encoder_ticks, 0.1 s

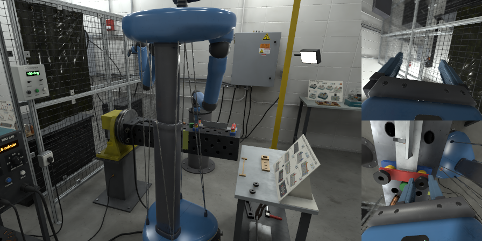R joints -43 13 84 0 -97 -81, 399 79 226, 0 0 -100, -83 -56 0, 35. L joints 60 35 135 1 -105 0, 346 676 731, 46 78 -42, -86 50 0, 94. Torso joints 830. Base. Camera -1107 -709 791, 81 50 -31, 53 -85 1
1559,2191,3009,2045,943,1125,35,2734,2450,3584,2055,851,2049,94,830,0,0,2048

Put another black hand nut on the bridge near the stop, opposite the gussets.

1558,2191,3003,2046,947,1126,25,2734,2450,3582,2055,852,2049,94,830,0,0,2048
